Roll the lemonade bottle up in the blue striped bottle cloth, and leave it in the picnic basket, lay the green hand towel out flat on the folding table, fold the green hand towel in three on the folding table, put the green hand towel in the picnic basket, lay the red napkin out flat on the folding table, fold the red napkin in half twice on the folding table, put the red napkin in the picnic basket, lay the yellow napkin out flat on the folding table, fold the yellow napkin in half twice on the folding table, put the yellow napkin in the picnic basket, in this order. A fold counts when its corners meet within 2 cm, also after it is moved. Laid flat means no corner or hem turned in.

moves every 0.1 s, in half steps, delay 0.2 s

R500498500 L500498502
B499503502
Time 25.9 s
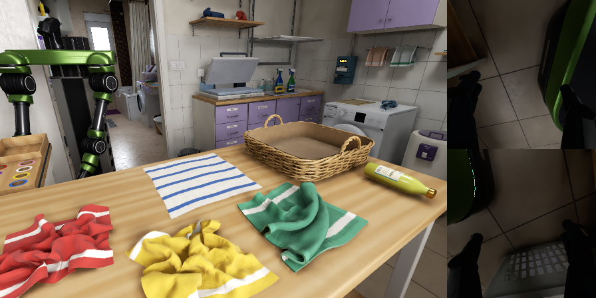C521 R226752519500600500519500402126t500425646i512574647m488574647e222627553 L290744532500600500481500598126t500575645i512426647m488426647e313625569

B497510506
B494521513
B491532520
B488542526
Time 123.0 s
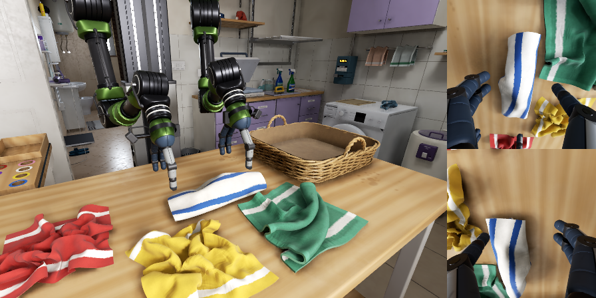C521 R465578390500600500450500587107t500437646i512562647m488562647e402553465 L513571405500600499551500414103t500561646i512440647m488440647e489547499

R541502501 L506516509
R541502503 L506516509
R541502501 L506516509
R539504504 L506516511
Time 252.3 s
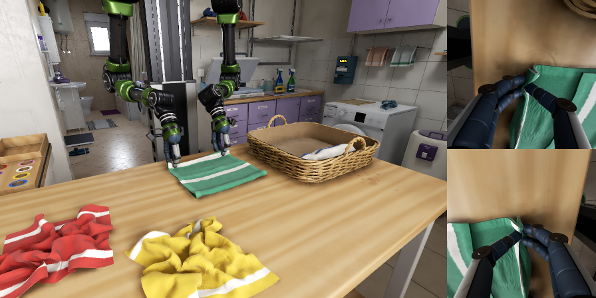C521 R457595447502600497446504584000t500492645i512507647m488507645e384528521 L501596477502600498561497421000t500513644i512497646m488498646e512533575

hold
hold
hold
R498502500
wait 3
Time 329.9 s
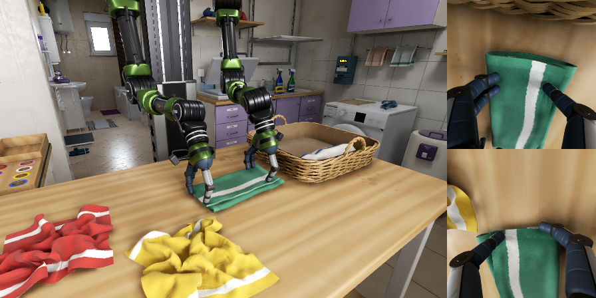C521 R487596395498600492446506584082t500463645i512536647m488589639e424534481 L534594427490599513558517420070t500544645i512457647m488457647e512529518

hold
hold
hold
hold
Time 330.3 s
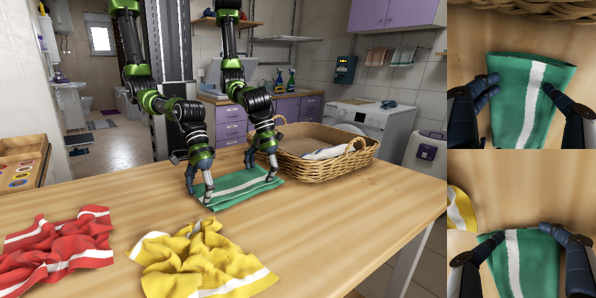C521 R487596395498600491446506584082t500463645i512536647m488589639e424534481 L534594427490599513558516420070t500544646i512457647m488457647e512529518

hold
hold
R498500500
R498502500
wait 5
Rt500483501
hold
hold
R500500502
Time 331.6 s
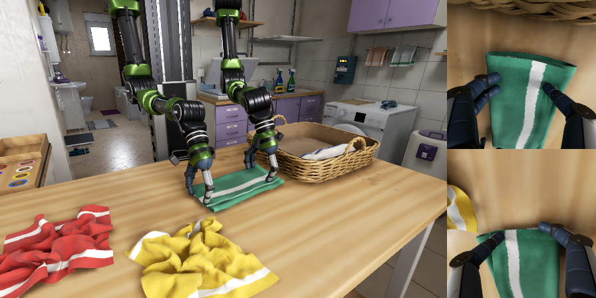C521 R487596395498600491446506584084t500461645i512536647m488589639e424534481 L534594427490599513558516420070t500544646i512457647m488457647e512529518

hold
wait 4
R500498500502500502500
R502494498507500503500
R502494498507502505500
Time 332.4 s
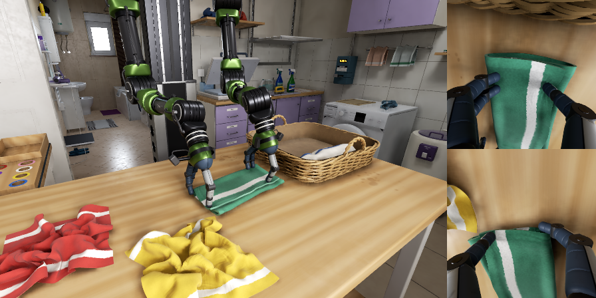C521 R487596395498600491446506584098t500447646i512536647m488589639e424534481 L534593427490599513558516420070t500544646i512457647m488457647e513529518

R504494499507504505500
R504496501505508503500
R505496503502510502500
R503500504500510498500
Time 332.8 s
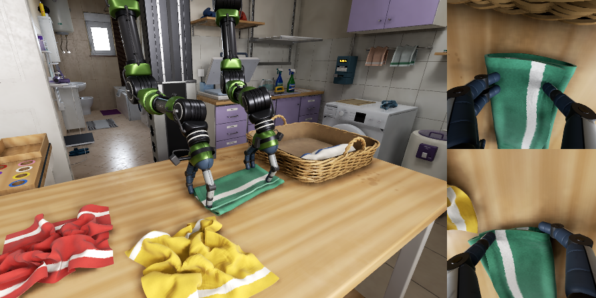C521 R487595395496600494446502584098t500447646i512536647m488589639e425533479 L534594426490599513558517420070t500544646i512457647m488457647e513529518

R503502504497510496500
R501504504493506495500
R501504504491504495500
R499502504491502497500
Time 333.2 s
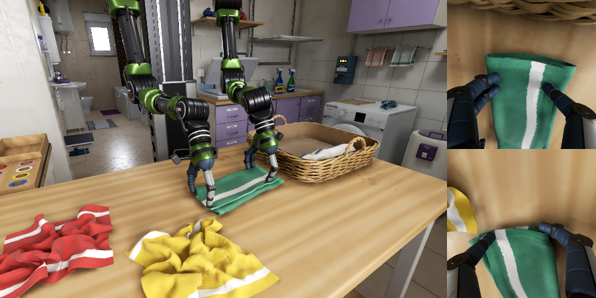C521 R488595395496600495451502587098t500447646i512536647m488589639e426533479 L534594427490599513558516420070t500544646i512457647m488457647e512529518

hold
R500500502498500498500
hold
hold
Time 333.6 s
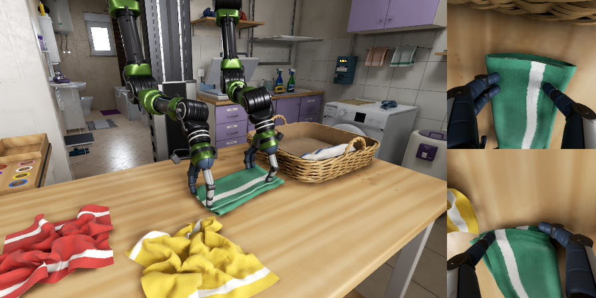C521 R488596395498600491452507588098t500447646i512536647m488589639e424533481 L534593427490599513558516420070t500544646i512457647m488457647e512529518

hold
R498500502 Lt500500499
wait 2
R498502500
Lt500500501
hold
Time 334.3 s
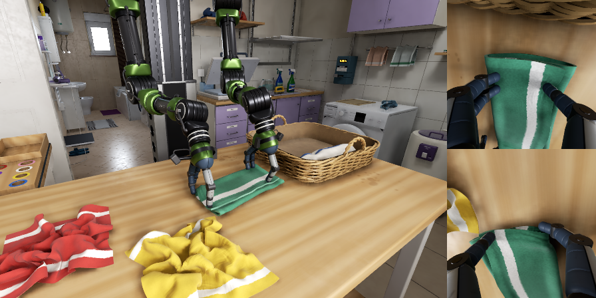C521 R488596395498600491452507587098t500447646i512536647m488589639e424533481 L534594427490599513558517420070t500544645i512457647m488457647e512529518

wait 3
R500502502498500500500
R498502502496500499500
hold
R498502502
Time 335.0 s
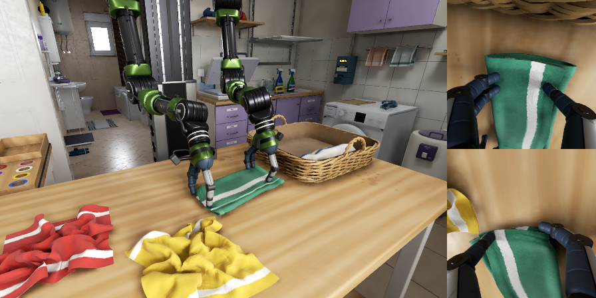C521 R488596395498599490452508587098t500447646i512536647m488589639e424533481 L534594427490599513558517420070t500544646i512457647m488457647e513529518

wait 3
Ri500501500
hold
hold
R500496502 L500494502
R498492502i500501501 L500490502
R498486500 L500486502
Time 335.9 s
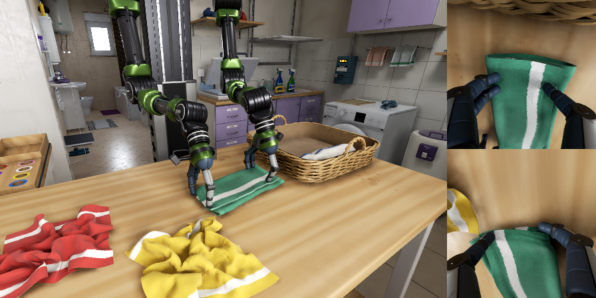C521 R488596395499599489452509587099t500447646i512536646m488589639e423534482 L534594427490599513558516420070t500544646i512457647m488457647e513529518

R496482499 L498482502
R495478497502502500500i500499500 L498478500
R495476495506504499500 L496476499
R496472490510504498500 L493472495
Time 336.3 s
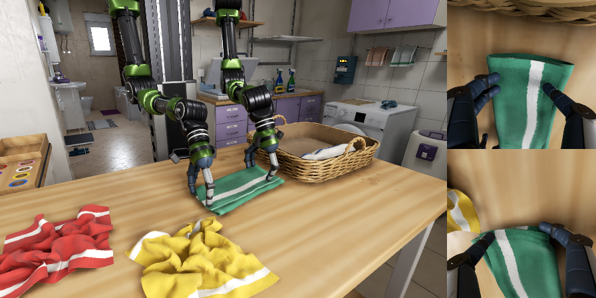C521 R488595395499599489452509587099t500446646i512537647m488589639e423534482 L534592426490599513558517420070t500544646i512457647m488457647e513529518

R497468484514506498500 L490470491
R496464478514506498500 L488468488
R497472482 L490474489
R498482490506502499500
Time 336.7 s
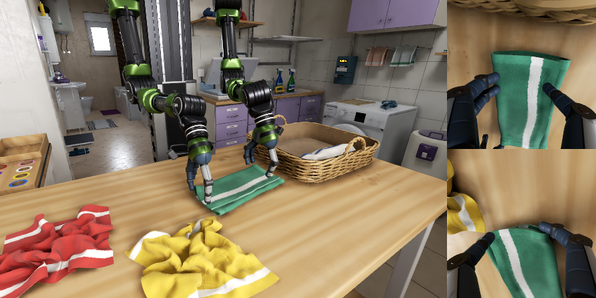C521 R487591394499600493454506589099t500446646i512536647m488589639e424533480 L533588426490599513558517420070t500544646i512457647m488457647e512529518

hold
hold
L498498502
R500496500 L498496502
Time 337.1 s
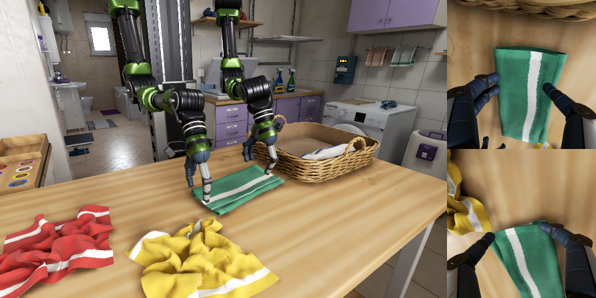C521 R487588391500600498456502590099t500446646i512536647m488589639e426532477 L532585424490599514558517420070t500544646i512457647m488457647e512528516

R499490496502500500500 L496492499
R499484494504500499500 L495488497
R499486494
hold
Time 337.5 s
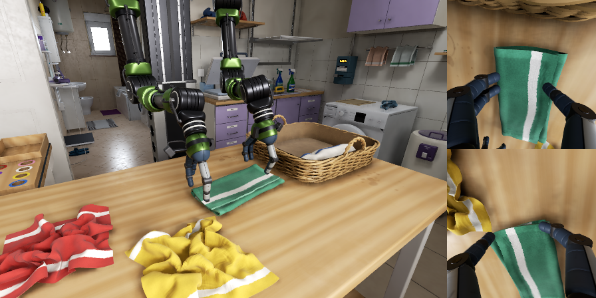C521 R487587391500600498456502590099t500446646i512536647m488589639e426532477 L531585424490599514558517420070t500544646i512457647m488457647e512528516

hold
R498498502
hold
hold
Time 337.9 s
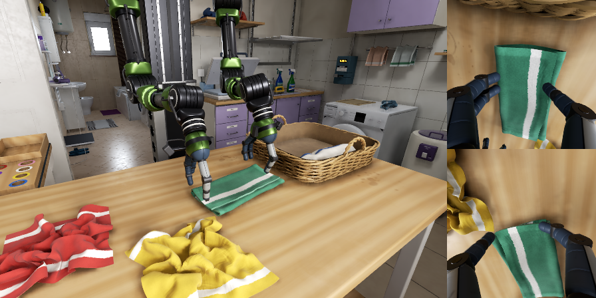C521 R487586390500600500456501590099t500446646i512536647m488589639e427532476 L531583424490599514558517420070t500544646i512457647m488457647e512528516

hold
hold
R500498502
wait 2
R507498507498498498500t500505500i500502500m500479508 L501500506493498495500t500495500i500505500m500505500
R516498512493498497500t500511500m500473508 L501502508488498490500t500492500i500506500m500506500
R521498515491496495500t500511500 L502502510484498487500t500497500i500503500m500503500
R523498516489494496500t500510500m500484502 L504502510481498485500t500492499i500507500m500507500
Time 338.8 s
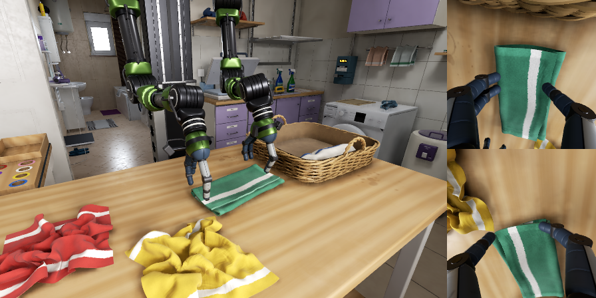C521 R487586390501600499455501589092t500449646i512537647m488580643e427532476 L531584424491599512559515421066t500542646i512459647m488459647e512528516

R523498514489494494500t500504499m500487500 L504504510480496487500t500501500i500501500m500501500
R523498514489494494500t500504500m500488500 L503506508480496487500t500501500
R520500513489494494500t500502500m500489500 L503506506481496485500i500498500m500498500
R518500511489494494500m500488500 L503508506481496485500
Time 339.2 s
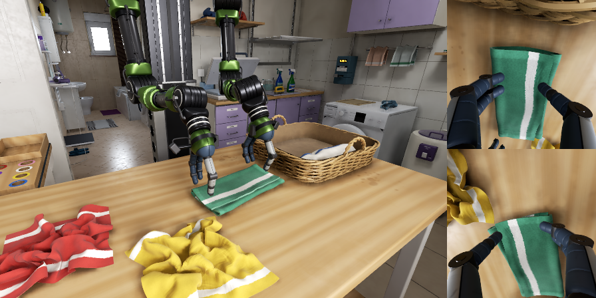C521 R491586392503600494453507588071t500459645i512538647m488556647e426533478 L532584425499600502561503421056t500537645i512464647m488464647e510531522

R516500510489494494500m500488500 L501508506481496485500
R516500510491494493500t500501500i500499500m500501500 L501510506482496487500
R516500510493494495500t500506499i500495499m500499500 L501510506486498488500
R513502508495496497500t500500499i500500499m500495500 L501510504
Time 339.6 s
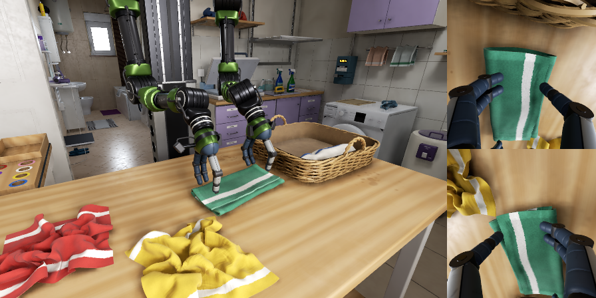C521 R494586394507599488451514586062t500461646i512538647m488543647e425533481 L533586425507599492562490422059t500539646i512463647m488463647e509532529

R513508506t500499500i500501500 L502510502493500495500
R513514504 L502512500
R513518504 L504514497
R511518502t500499500 L502514498500500500500
